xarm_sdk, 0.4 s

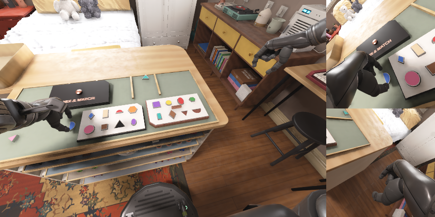R 474 -497 145, -1 0 -100, 90 43 -1, 24, tips 15 20 124, 15 74 126, 6 43 74, -10 40 66, -22 39 60. L 431 243 43, 0 0 -100, -100 -6 0, 24, tips 15 -20 125, 16 -74 126, 6 -43 74, -10 -41 66, -21 -39 60. Base. Camera 152 -19 417, 58 -16 -80, -22 -98 3
right.set_servo_cartesian([474.3, -497.2, 144.9, -179.6, -0.1, 115.4])
right.set_gripper_position(211)
right.move_thumb(15.3, 19.7, 124.3)
right.move_index(15.4, 74.1, 125.7)
right.move_middle(6.5, 43.0, 73.7)
right.move_ring(-10.0, 39.8, 65.6)
right.move_little(-21.6, 39.3, 59.6)
left.set_servo_cartesian([430.7, 242.5, 43.0, -180.0, -0.1, -86.7])
left.set_gripper_position(208)
left.move_thumb(15.2, -20.1, 124.7)
left.move_index(15.5, -74.1, 126.0)
left.move_middle(6.2, -43.1, 73.9)
left.move_ring(-10.3, -40.6, 66.2)
left.move_little(-21.4, -38.8, 59.6)
base.move(0.0, 0.0, 0.0)

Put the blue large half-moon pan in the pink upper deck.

right.set_servo_cartesian([474.1, -497.1, 145.1, -179.6, -0.1, 115.4])
right.set_gripper_position(215)
right.move_thumb(15.4, 20.3, 124.3)
right.move_index(15.4, 73.8, 125.7)
right.move_middle(6.5, 43.2, 73.5)
right.move_ring(-9.9, 39.6, 65.4)
right.move_little(-21.3, 38.7, 58.8)
left.set_servo_cartesian([429.8, 242.3, 37.2, -180.0, -0.1, -86.7])
left.set_gripper_position(245)
left.move_thumb(15.3, -16.8, 124.6)
left.move_index(15.5, -76.9, 126.0)
left.move_middle(6.1, -43.1, 74.0)
left.move_ring(-10.3, -40.6, 66.3)
left.move_little(-21.1, -38.8, 59.6)
base.move(0.0, 0.1, 0.0)
